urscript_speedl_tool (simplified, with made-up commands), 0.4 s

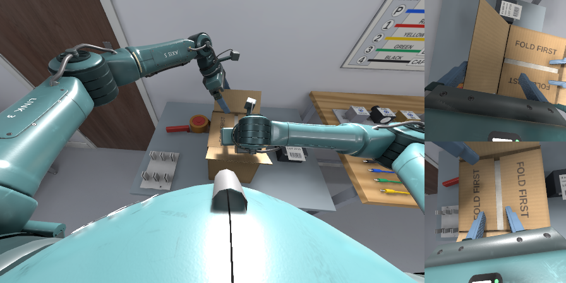R 76 406 324, -4 82 57, 100 2 5, 44. L 58 369 489, 47 88 -3, -11 2 -99, 110. Base. Head 5 52. Camera 683, 0 79 61, 100 0 0

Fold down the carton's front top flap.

right: speedl(in_tool([0.000, 0.000, 0.000, 0.00, 0.00, 0.00]), a=5)
right: rq_move(152)
left: speedl(in_tool([0.030, 0.133, -0.059, 0.01, 0.01, 0.00]), a=5)
left: rq_move(79)
set_base([0.000, 0.000, 0.000])
set_head([0.00, 0.00])
